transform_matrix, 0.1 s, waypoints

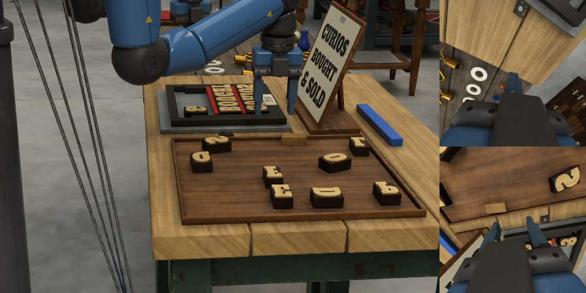R 417 -187 73, 0 1 -100, -90 44 0, 57. L 495 300 81, 0 0 -100, -99 13 0, 0. Base. Camera -422 -1330 536, 49 79 -36, 85 -52 2
right matrix: -0.441 -0.898 -0.002 0.417 -0.898 0.441 0.005 -0.187 -0.004 0.004 -1.000 0.073; gripper: 0.057
left matrix: -0.130 -0.992 0.003 0.495 -0.992 0.130 0.000 0.300 0.000 -0.003 -1.000 0.081; gripper: 0.000
base: 0.000 0.000 0.000

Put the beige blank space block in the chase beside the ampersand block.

right matrix: -0.525 -0.851 -0.001 0.435 -0.851 0.525 0.005 -0.225 -0.004 0.004 -1.000 0.063; gripper: 0.060
left matrix: -0.131 -0.991 0.001 0.495 -0.991 0.131 0.002 0.299 -0.002 0.000 -1.000 0.081
